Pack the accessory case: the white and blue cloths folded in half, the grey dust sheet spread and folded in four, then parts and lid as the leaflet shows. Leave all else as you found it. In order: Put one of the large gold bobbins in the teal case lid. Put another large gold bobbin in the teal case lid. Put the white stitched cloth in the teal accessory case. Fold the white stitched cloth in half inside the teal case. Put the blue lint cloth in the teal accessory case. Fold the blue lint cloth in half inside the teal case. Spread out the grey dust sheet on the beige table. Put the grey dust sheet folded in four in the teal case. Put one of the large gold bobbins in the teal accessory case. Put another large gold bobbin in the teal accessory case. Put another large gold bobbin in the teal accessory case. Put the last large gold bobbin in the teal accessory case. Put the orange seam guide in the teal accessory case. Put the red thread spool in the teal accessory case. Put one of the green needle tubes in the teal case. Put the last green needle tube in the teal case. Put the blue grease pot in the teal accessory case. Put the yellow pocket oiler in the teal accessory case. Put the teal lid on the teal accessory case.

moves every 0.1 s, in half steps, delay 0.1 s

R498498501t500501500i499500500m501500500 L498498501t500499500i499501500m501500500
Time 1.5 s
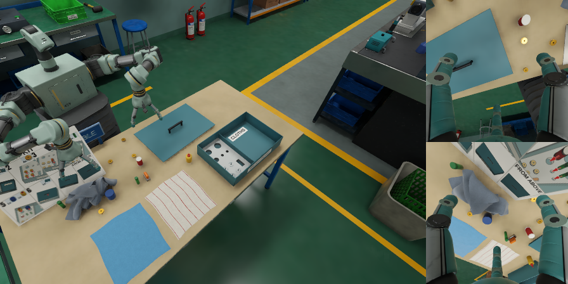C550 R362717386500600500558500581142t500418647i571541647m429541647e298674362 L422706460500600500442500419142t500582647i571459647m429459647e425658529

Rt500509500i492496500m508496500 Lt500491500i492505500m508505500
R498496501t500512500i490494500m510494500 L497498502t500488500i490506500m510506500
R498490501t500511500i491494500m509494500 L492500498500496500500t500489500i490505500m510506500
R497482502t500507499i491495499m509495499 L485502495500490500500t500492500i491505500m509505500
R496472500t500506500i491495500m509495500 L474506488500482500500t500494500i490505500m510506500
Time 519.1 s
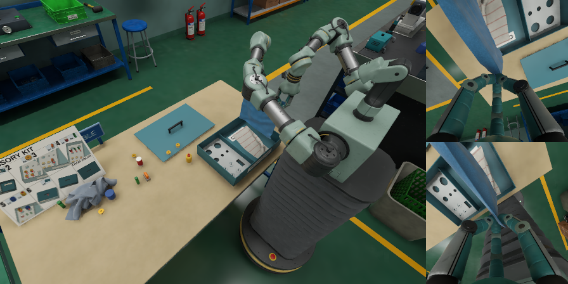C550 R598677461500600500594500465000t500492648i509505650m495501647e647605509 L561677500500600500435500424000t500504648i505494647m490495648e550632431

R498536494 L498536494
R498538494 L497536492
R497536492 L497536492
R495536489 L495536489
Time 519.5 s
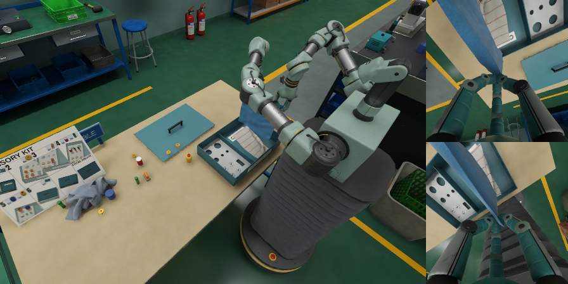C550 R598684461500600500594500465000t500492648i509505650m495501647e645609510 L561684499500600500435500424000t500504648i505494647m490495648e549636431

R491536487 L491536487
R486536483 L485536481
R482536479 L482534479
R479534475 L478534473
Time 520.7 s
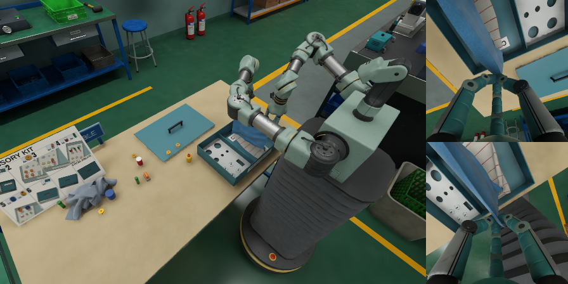C550 R588702452500600500594500465000t500492648i509505650m495501647e627621505 L551701490500600500435500424000t500504648i505494647m490495648e536649421

R475528471 L475530471
R477532472 L475532471
R477536472 L477534472
R478536473 L478536473
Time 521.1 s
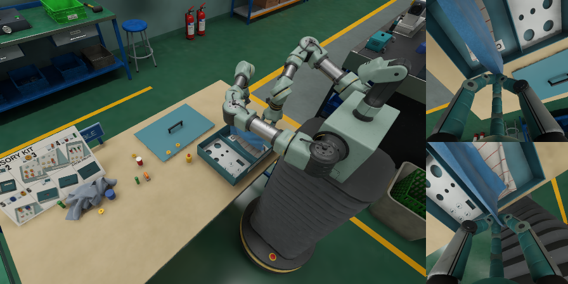C550 R584707447500600500594500465000t500492648i509505650m495501647e620625502 L546707485500600500435500424000t500504648i505494647m490495648e532653416

R478536473 L478536473
R478536473 L478536473
R478536473 L478536473
R478536473 L477536475
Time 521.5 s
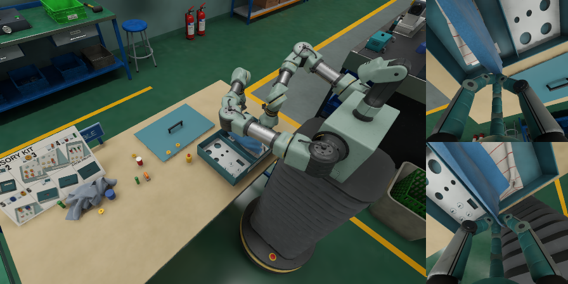C550 R579713443500600500594500465000t500492648i509505650m495501647e614630498 L542713481500600500435500424000t500504648i505494647m490495648e529658412

R478536473 L478536473
R478536473 L477536475
R479534475 L479532475
R483530480 L482528479
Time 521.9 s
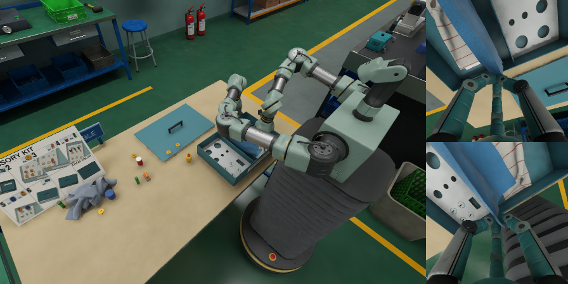C550 R575720439500600500594500465000t500492648i509505650m495501647e609635494 L538720477500600500435500424000t500504648i505494647m490495648e526662408

R488522484 L488520484
R494514490 L494514490
hold
hold
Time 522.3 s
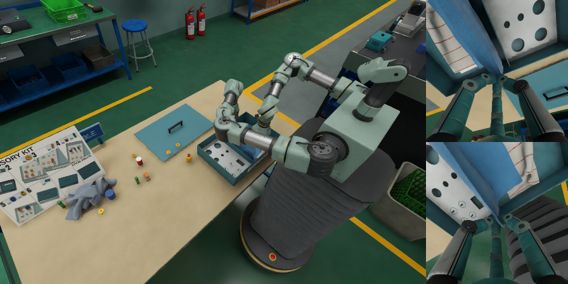C550 R572724436500600500594500465000t500492648i509505650m495501647e606639491 L535724474500600500435500424000t500504648i505494647m490495648e525665404

R503498498
L502496499
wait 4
L504496502
R506498501
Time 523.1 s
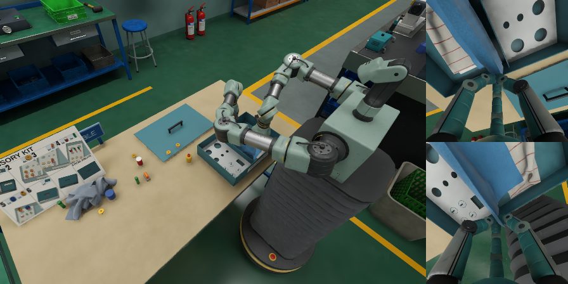C550 R572725436500600500594500465000t500492648i509505650m495501647e606639491 L535725474500600500435500424000t500504648i505494647m490495648e525665404

hold
hold
hold
hold
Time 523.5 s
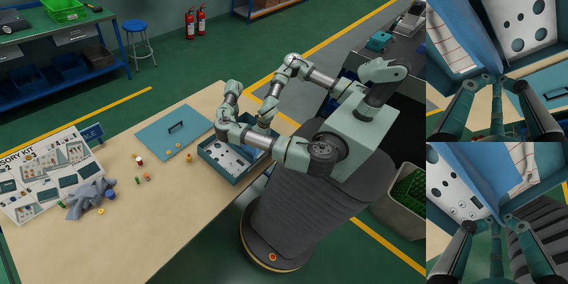C550 R572725436500600500594500465000t500492648i509505650m495501647e606639491 L535724474500600500435500424000t500504648i505494647m490495648e525665404

R503496501 L503496501
R506494501 L506494501
R509486506e506488506 L510486505
R516478511e512480511 L516478511
R523464518 L523464518
R529456524 L529456524
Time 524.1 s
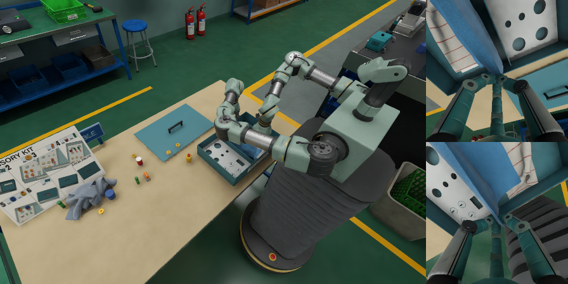C550 R574723437500600500594500465000t500492648i509505650m495501647e607637492 L536722475500600500435500424000t500504648i505494647m490495648e525664405

R534448528 L534448528
R535446530 L535444530
R538444530 L535444530
R537444531 L537442531
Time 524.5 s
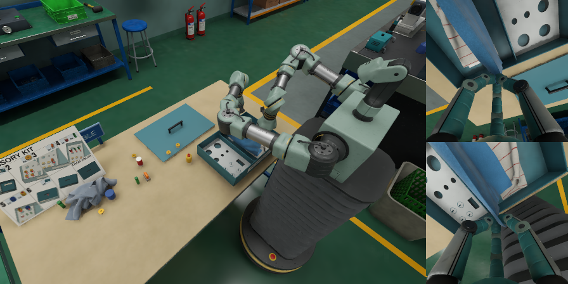C550 R579715442499600500594501465000t500492648i509505650m495501647e612631496 L542714480500600500435500424000t500504648i505494647m490495648e528659410

R537442531 L537442531
R538442533 L538442533
R538440533 L539440535
R540440534 L540440534
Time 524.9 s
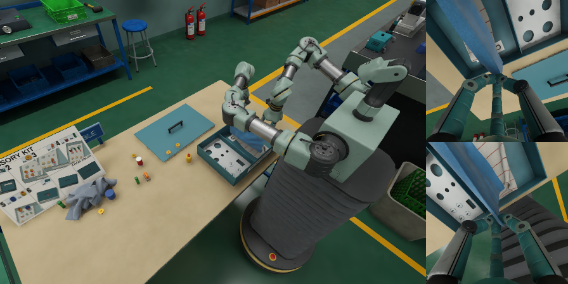C550 R585705447499600500594501465000t500492648i509505650m495501647e620624502 L548705486500600500435500424000t500504648i505494647m490495648e532653416

R541440535 L541438535
R540442536 L539442535
R539450535 L539448535
R536458534 L536456534
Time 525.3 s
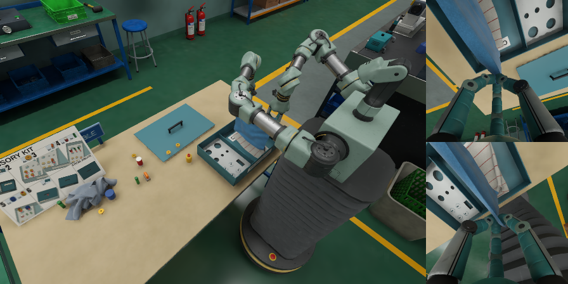C550 R591696453499600500594501465000t500492648i509505650m495501647e630617506 L554696492500600500435500424000t500504648i505494647m490495648e538645423

R534468531 L535468532
R533476529 L533478529
R532484527 L532486527
R532488527 L531488526
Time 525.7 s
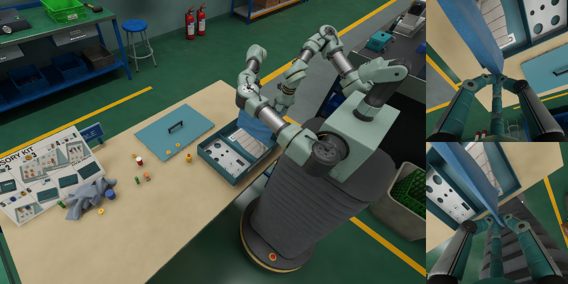C550 R597691459499600500594501465000t500492648i509505650m495501647e640613510 L560691497500600500435500424000t500504648i505494647m490495648e545641428

R529490527 L529488527
R528492525 L527490523
R521496518 L521496518
R513504509 L512504507
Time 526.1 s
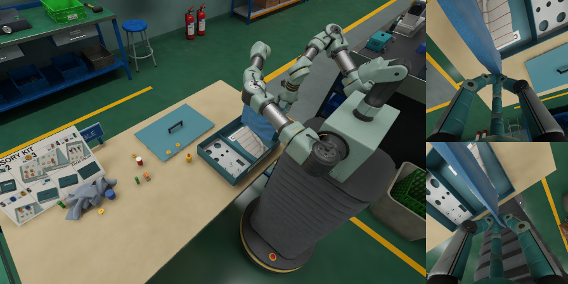C550 R602689464499600500594501465000t500492648i509505650m495501647e647613513 L565689502500600500435500424000t500504648i505494647m490495648e552639433

R500514496 L500514496
R490524485 L488522484e486530490
R482528479e463518490 L480528477
R479532475e460516490 L478530473
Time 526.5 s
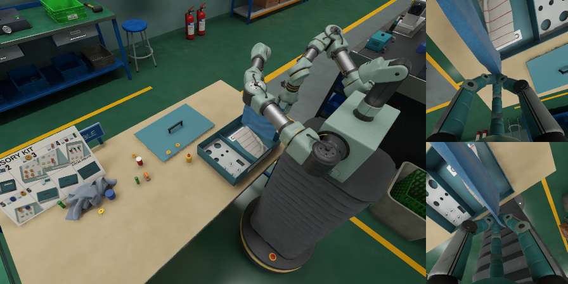C550 R602692464499600500594501465000t500492648i509505650m495501647e648614514 L565692502500600500435500424000t500504648i505494647m490495648e552641434

R478528473e457514489 L478530473
R478530473 L478530473
R477530472 L477530472
R475528468 L476528470
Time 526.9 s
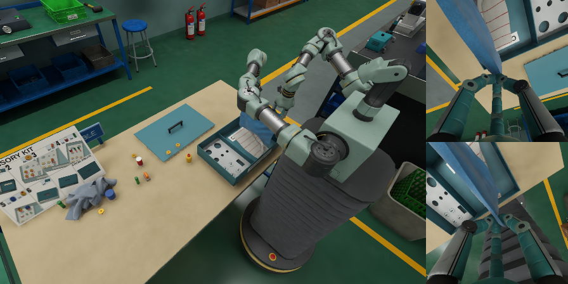C550 R598698460500600500594500465000t500492648i509505650m495501647e641617512 L561698499500600500435500424000t500504648i505494647m490495648e547646430

R472526468 L472526468
R471526466 L471528466
R471528466 L470526467
R474530467 L472528468
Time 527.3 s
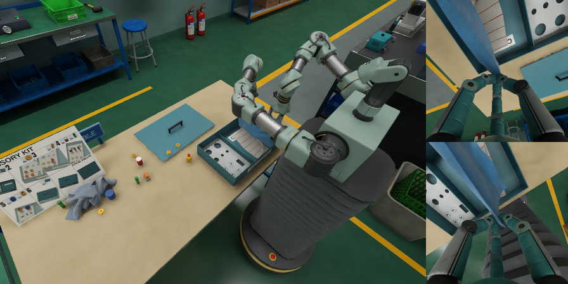C550 R593703456500600500594500465000t500492648i509505650m495501647e633621509 L556703494500600500435500424000t500504648i505494647m490495648e542649426

R475532468 L473532470
R475534471 L473536470
R475536471 L475536471
R475538471 L475538471
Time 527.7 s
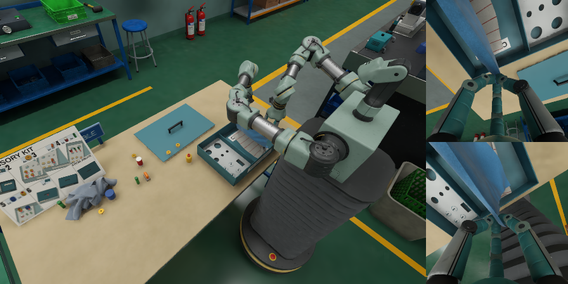C550 R589708451500600500594500465000t500492648i509505650m495501647e626625506 L552708489500600500435500424000t500504648i505494647m490495648e537653421

R476538470 L476536470
R477538472 L476538470
R477538472 L477538472
R477538472 L476536473
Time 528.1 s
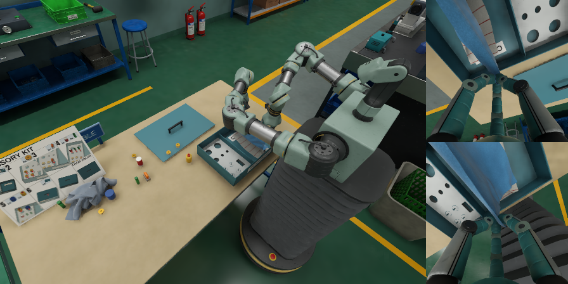C550 R584715447500600500594500465000t500492648i509505650m495501647e619630502 L547715485500600500435500424000t500504648i505494647m490495648e533658416

R477538472 L476536473
R478536473 L477534475
R482530479 L482530479
R486522483 L485524481
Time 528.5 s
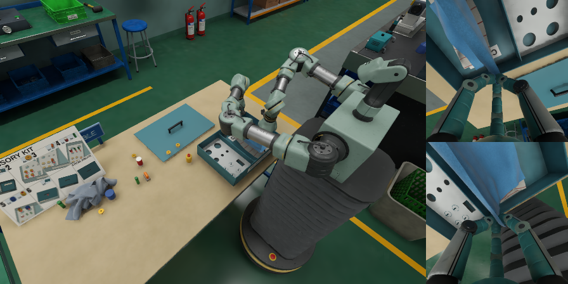C550 R580722442500600500594500465000t500492648i509505650m495501647e613636498 L543722481500600500435500424000t500504648i505494647m490495648e530663412

R492512488 L492512488
R497506492 L497506492
hold
hold
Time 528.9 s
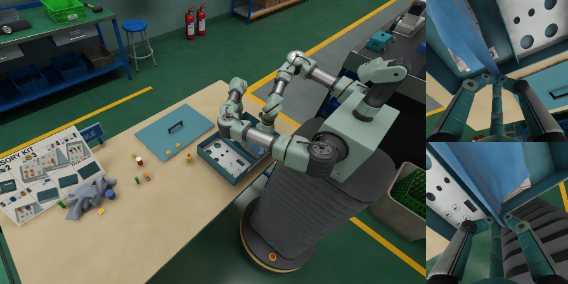C550 R578725441500600500594500465000t500492648i509505650m495501647e611639496 L541724479500600500435500424000t500504648i505494647m490495648e528665410

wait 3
L502498499
R502500499 L501500497
R500504496 L500504496
R497510492500502500500 L496510493500502500500
R492518488 L494518490
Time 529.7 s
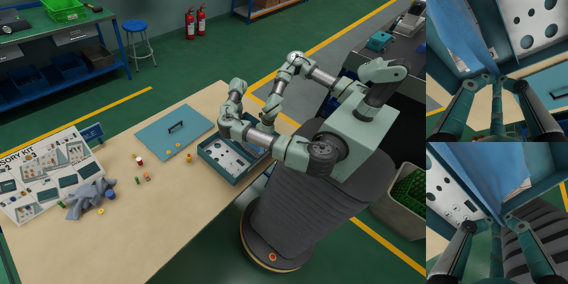C550 R578725440500600500594500465000t500492648i509505650m495501647e611639496 L541725479500600500435500424000t500504648i505494647m490495648e528665409

R491524487500504500500 L490524488502504499500
R489528486 L488528484503504501500
R488528484500504500500 L488530484501506502500
R488530484 L488530484
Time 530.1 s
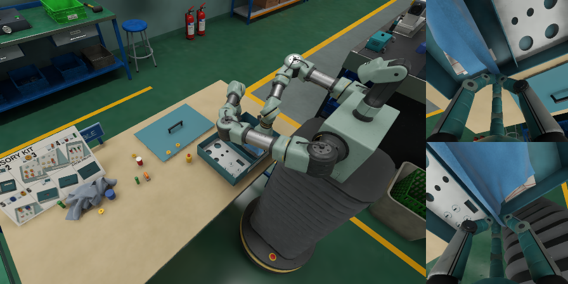C550 R576729439500600500593500464000t500492648i509505650m495501647e608643494 L539729477500600500434501425000t500504648i505494647m491495648e528668407

R490528485500504500500 L489530486500506500500
R496524493 L495526492500506500500
R503520498500504500500 L502522499500508500500
R513514509500506500500 L513514509501508502500
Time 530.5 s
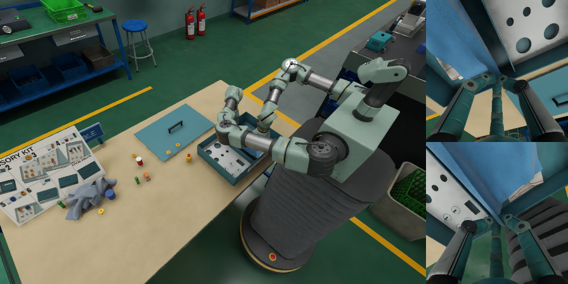C550 R574734437500600500592500462000t500492648i509505650m495501647e606647492 L537734475500600500431500427000t500504648i505494647m491495648e527671405

R518510517500508500500 L520510516501508502500
R524504523500508500500 L526506522501510502500
R526504526500506500500 L528506525501510502500
R529502527499506498500 L529504527501512502500
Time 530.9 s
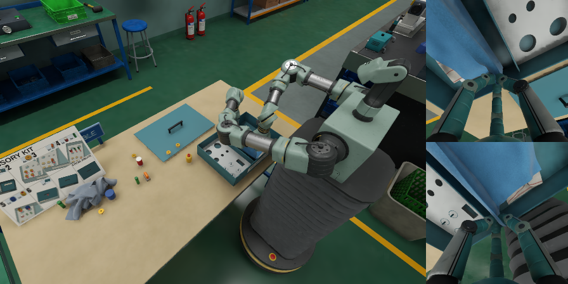C550 R576736439500600500591500458000t500492648i509505650m495501647e608649494 L539737477500600501428500431000t500504648i505494647m491494648e529672407

R529504527499508498500 L529506527501510502500
R526506526499508498500 L528508525502510503500
R526508526499508498500 L528510525502510503500
R524512527499508498500 L527516523502512503500
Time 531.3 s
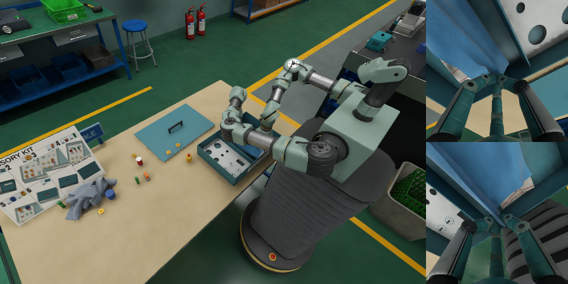C550 R580737443501600500589499455000t500492648i509505650m495501647e612649498 L544738482499600501424500435000t500504648i505494647m491494648e533673412

R524514527499508498500 L528518525504512502500
R524516527499508498500e528510525 L528522525504512502500
R524518527498508497500e527508523 L528522525505512504500e532524525
R524518527498508497500 L528522525503512505500
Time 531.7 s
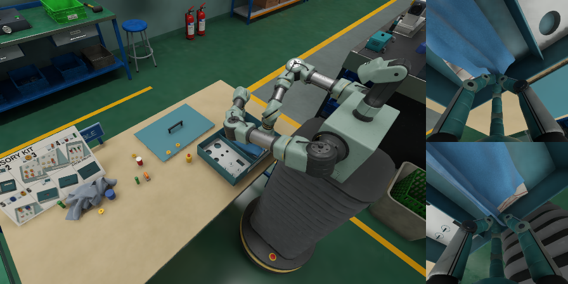C550 R584740448502600499587498451000t500492648i509505650m495501647e617651502 L548742486498600503420500441000t500504648i505494647m491494648e537674415

R523518525498508497500 L528524525503512505500
R522518524499508498500 L526524522503512505500
R520520520497506499500 L523526518502512503500
R516522518499506498500 L520526516502512503500e525506520
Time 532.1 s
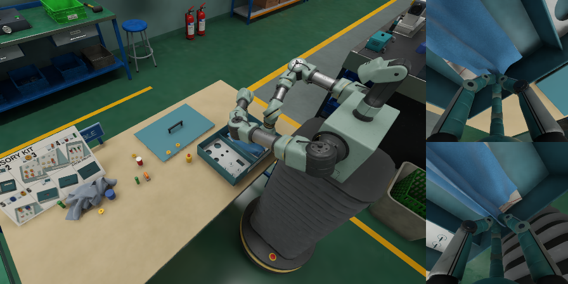C550 R588743453504600497585495447000t500492648i509505650m495501647e621653505 L552746490495600504416499446000t500504648i505494647m491494648e542678419

R512522516499508498500 L518528513502512503500e523502521
R510522515499508498500 L515526512502510503500
R510522512498508497500 L514526510504510502500
R510522512498508497500 L514526510504510502500
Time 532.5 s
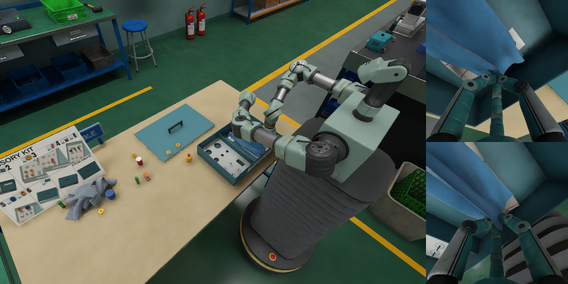C550 R590747456504600496582494443000t500492648i509505650m495501647e625656508 L555751493494600506412497452000t500504648i505494647m491494648e545679422

R510520512 L513528509502510503500
R508518509499506498500 L512522507502510503500
R507514507 L509516506
L504510502501504502500
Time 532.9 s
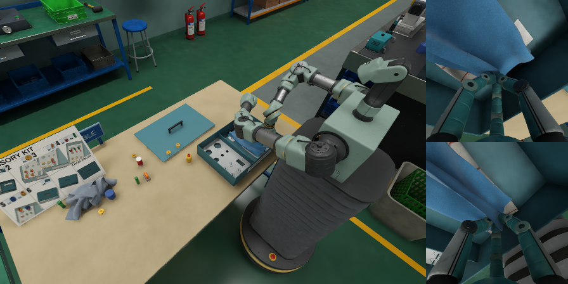C550 R592751458506600495580492441000t500492648i509505650m495501647e627659509 L557756495493599507410497457000t500504648i505494647m491494648e549681423

R503502501500502500500 L503504501
hold
hold
hold
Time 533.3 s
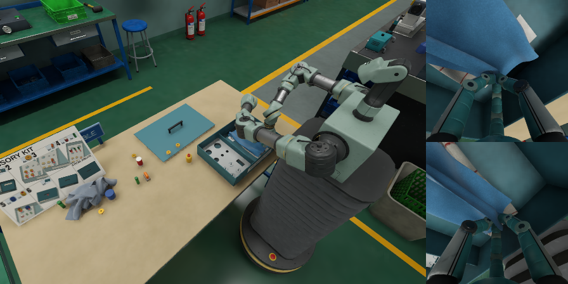C550 R592753459506600494579492439000t500492648i509505650m495501647e628660509 L558758496492599508409496458000t500504648i505494647m491494648e550682424

hold
hold
R501498497 L500498496
hold
hold
L500498496
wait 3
Rt500512493i480488487m513494491 Lt500488493i489510492m516509490
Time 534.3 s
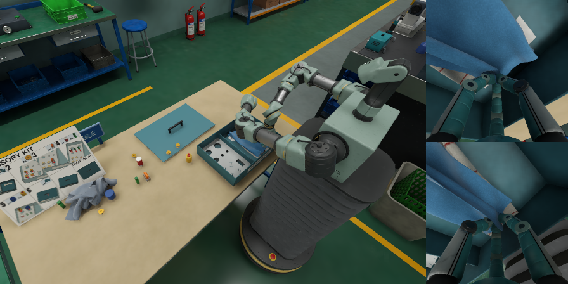C550 R592753459506600494579492439000t500492648i509505650m495501647e628660509 L558758496492599508409496458000t500504648i505494647m491494648e550682423

Rt500501497i492495493m502500496 Lt500500496i499504496m506504494
Rt500489499i506503496m490508499 Lt500513498i510498499m494497497
Rt500485500i511506497m486510501 Lt500516499i514495500m490494499
Rt500485500i513508498m485511501 Lt500515500i515494502m489493501
Rt500493500i508505500m492505501 Lt500507500i508496501m493496501
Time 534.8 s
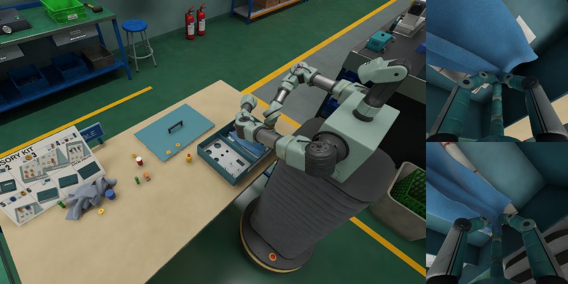C550 R592753459506600494579492439014t500483647i512507646m488507646e628660509 L558758496492599508409496458013t500515646i512493645m487493645e550682423

Rt500499500
Lm499500500
L502496496
Lm501500500
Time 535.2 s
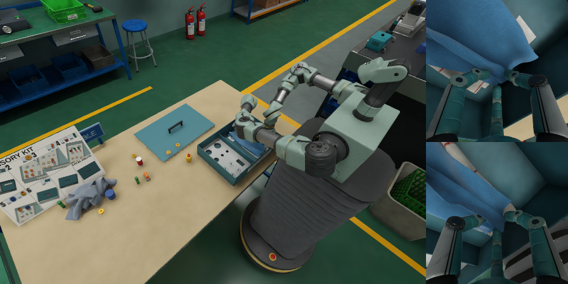C550 R592753459506600494579492439031t500477647i520512646m480512647e628660509 L558758496492599508409496459029t500523647i519489646m480489646e550682423

L502496496
R501496497 L502496496
hold
R502496499 L502494496
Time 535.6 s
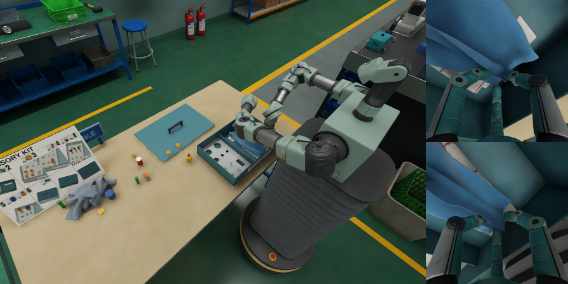C550 R592753459506600494579492439031t500477647i520512646m480512647e628660509 L558758496492599508409496459029t500523647i520489646m481489646e550682423

L504494495
R502496499
R502496499
L502494496
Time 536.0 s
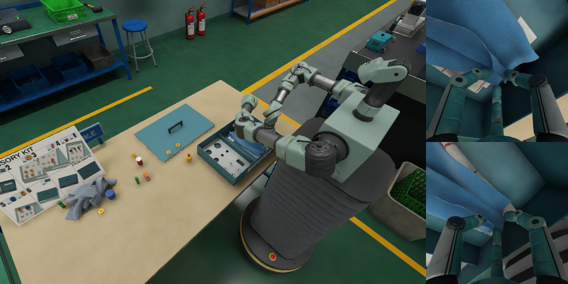C550 R592752459506600494579492439031t500477647i520512646m480512647e628660509 L558757495492599508409496458029t500523647i520489646m481489646e550682423

R500494500 L502492496
R500490500 L504488495
R502484499 L502484496
R502480499 L502480496
R502476499 L502476496
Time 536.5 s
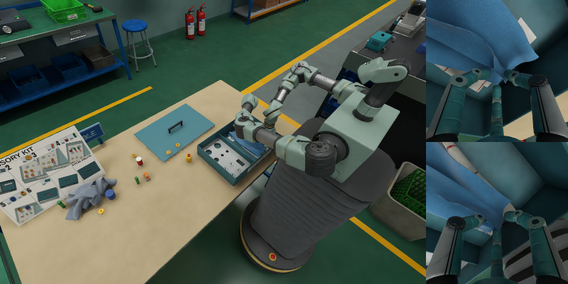C550 R592751459506600494579492439031t500477647i520512646m480512647e628659510 L559756495492599508409496459029t500523647i520489646m481489646e549681423

R502474499 L502474496
R502472499 L502472496
R502472499 L502472496
R502468499 L502466496
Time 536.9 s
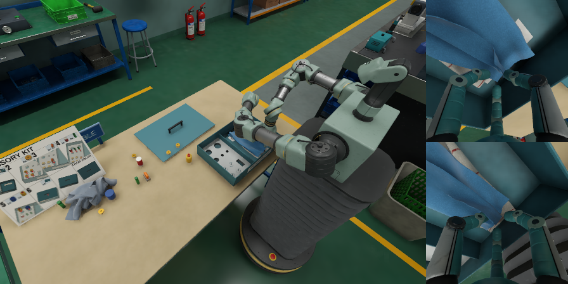C550 R593747459506600494579492439031t500477647i520512646m480512647e629656510 L559753495492599508409496458029t500523647i520489646m481489646e547679423

R502462499503500501500 L501458494499500498500
R503450501 L500446493498500497500
R503440501504500502500 L502436492497500495500
R504434500502500503500 L501428490495500496500
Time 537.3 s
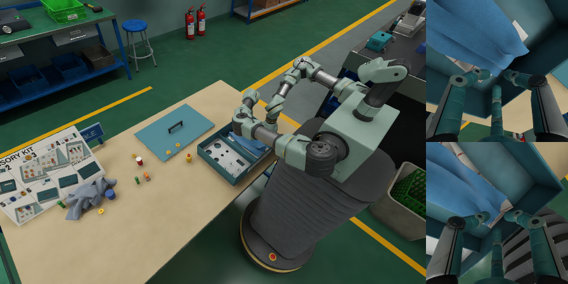C550 R593742460505600495579493439031t500477647i520512646m480512647e629652511 L559746495493599507409497458029t500523647i520489646m481489646e545675423

R504430500505500504500 L501424490495500496500
R504428500505500504500e507442503 L501420490494500494500
R504426500505500504500 L501420490494500494500
R504428500505500504500 L501420490494500494500
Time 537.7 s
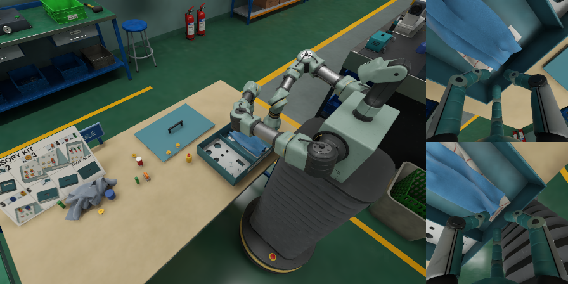C550 R593731460503600497579496439031t500477647i520512646m480512647e631643512 L559735493495600505409498458029t500523646i520489646m481489646e542668423

R504430500 L501422490495500496500
R504436500502500503500 L501430490497500495500
R503446501502500503500 L500442493497500495500
R503462501 L500458493
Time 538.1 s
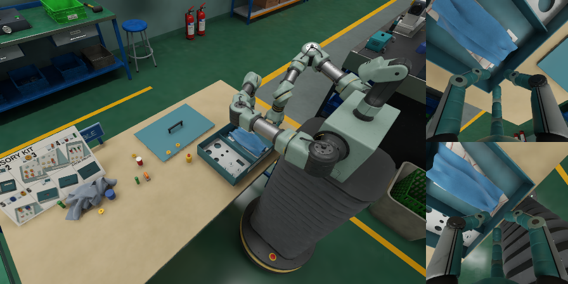C550 R594719461501600499579499439031t500477647i520512646m480512647e633634512 L559722492498600502409499459029t500523646i520489646m481489646e540659423

R502476499 L500474496
hold
R501494497 L501494497
L501496497
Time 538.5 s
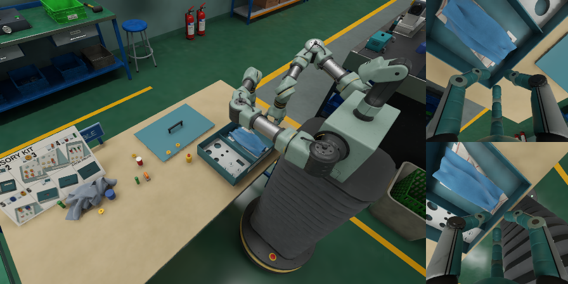C550 R594714461500600500579500439031t500477647i520512646m480512647e634631513 L559717492500600501409500459029t500523646i520489646m481489646e539656423

hold
hold
Rt500491500i507504500m493504500 Lt500509500i507496500m492496500
R500502496502502499500t500488500i511506500m490506500 L500500496t500513500i511493500m488494500
R497510495505506497500t500490500 L498510494502500496500
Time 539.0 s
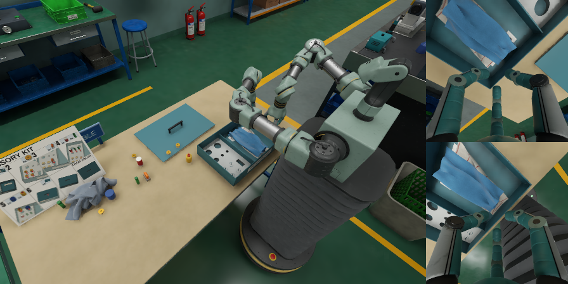C550 R594714461500600500579500439039t500472647i524513646m476514647e634630512 L559717492500600501409500459037t500528647i523487646m478487646e539656423

R491522494510510496500i505503500 L499520491507498493500
R485536491515516493500 L497536488511496488500
R478546488517522489500 L495546484514494484500m499499500
R476554485520526487500 L491556482515492483500
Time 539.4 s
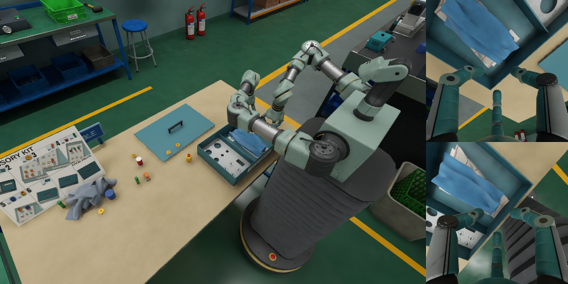C550 R592718461503600505575501434054t500465647i530517646m470518647e630632510 L559721491504600505410506457054t500535647i530482646m470483647e537659421

R474558486520528487500 L494558483517492482500
R474560486521528489500 L494560483519492481500
R475560487521526489500 L494558483518492479500
R475560487521526489500 L494558483518492479500e492582446
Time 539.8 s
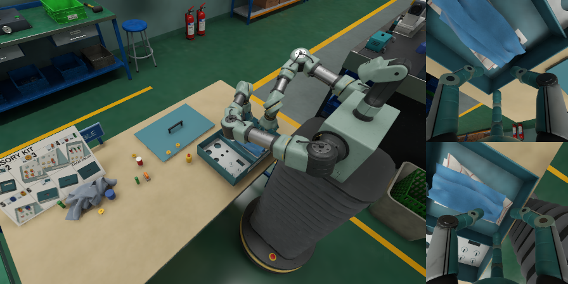C550 R588728459513598515564504423054t500465647i530517646m470518647e618638503 L558731489515598514413519455055t500535647i530482646m469482647e533670413

R477558486521526489500 L495558484517492482500e497578450
R479556490520524490500e448544441 L496556486515494486500e500554469
R482552490517522489500 L498550489511494488500e506554465
R487546494512516492500 L500540493509496492500e509542477
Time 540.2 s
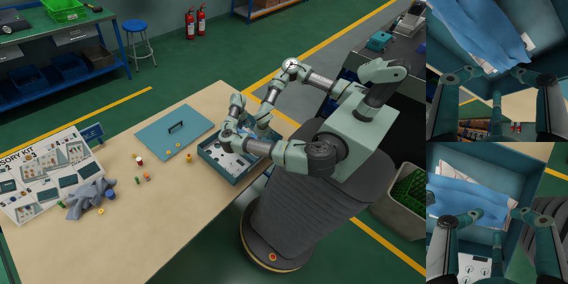C550 R584739458523594524552509415054t500465647i530517646m470518647e607646493 L557741487524594523418532453055t500535647i530482646m469482647e531683404

R493542497507510496500 L501538494
R499536498 L503532498
R503532501 L504530500
R503530501 L504528500500500500500
